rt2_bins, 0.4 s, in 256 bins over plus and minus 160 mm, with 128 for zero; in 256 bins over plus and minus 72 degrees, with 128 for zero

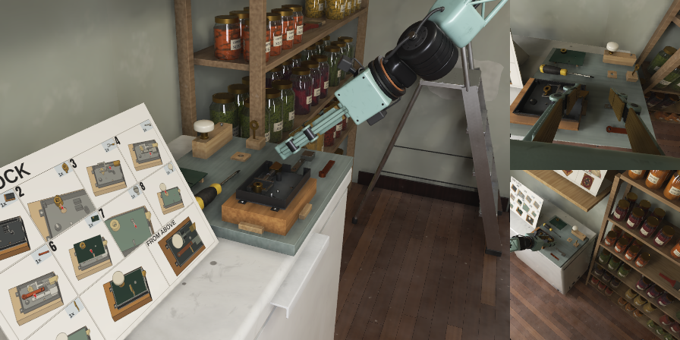R 940 437 125, 75 1 -66, 0 -100 -1, 75. Camera 592 1430 559, 37 -82 -43, -91 -41 0

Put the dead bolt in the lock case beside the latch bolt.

0 113 60 125 128 129 129 173
